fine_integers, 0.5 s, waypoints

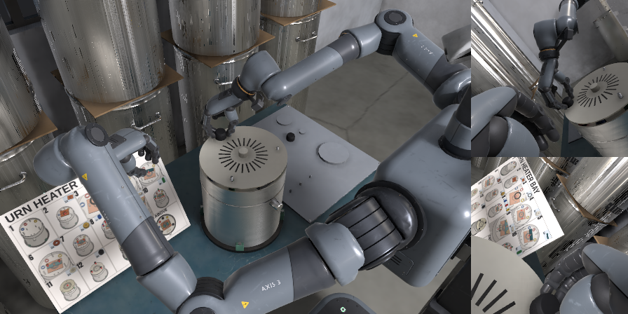R 572 110 286, -1 -1 -100, 73 68 -1, 24, tips 16 26 123, 25 67 124, 6 66 123, -14 43 56. L 524 366 373, 10 -33 -94, -26 90 -34, 20, tips 17 -29 123, 25 -65 125, 6 -65 124, -14 -66 121. Base. Camera -51 624 991, 52 -48 -70, -67 -74 0
57221,10997,28564,-12581,-28726,173,2361,1568,2647,12292,2538,6726,12390,560,6590,12336,-1355,4274,5621,52356,36626,37281,-4327,30129,-5355,1971,1676,-2852,12334,2513,-6491,12488,560,-6454,12439,-1424,-6554,12111,0,0,0

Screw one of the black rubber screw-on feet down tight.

57073,11132,28564,-25311,-18654,131,877,1968,3466,12166,2437,6118,12289,560,6364,12272,-1334,4206,5687,52231,36789,37268,-4326,30121,-5363,2006,1662,-2769,12380,2519,-6508,12485,560,-6498,12465,-1424,-6568,12113,-4,9,6
